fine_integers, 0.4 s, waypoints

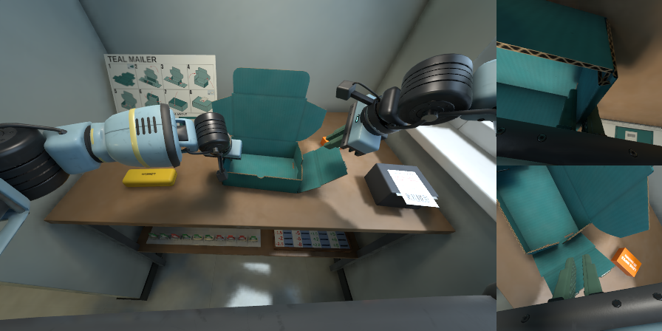R 535 -233 171, 49 19 -85, 83 -40 39, 12. L 612 50 44, 49 -7 -87, 16 99 1, 8. Base. Head -2 49. Camera 209 -3 455, 66 -3 -75, -4 -100 0
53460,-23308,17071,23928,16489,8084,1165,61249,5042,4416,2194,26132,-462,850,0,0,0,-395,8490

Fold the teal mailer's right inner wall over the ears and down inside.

52736,-27207,16417,17729,22979,7024,735,61283,5058,4393,2213,26144,-484,464,-47,-32,-3,-382,8487
